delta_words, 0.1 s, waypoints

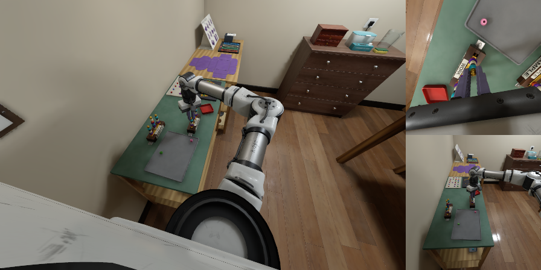R -68 549 562, 0 100 0, -87 0 -49, 13. Base. Camera 662, 0 79 62, 100 0 0

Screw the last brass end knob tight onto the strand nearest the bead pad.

R up 1 cw 52 close 3 B500500500
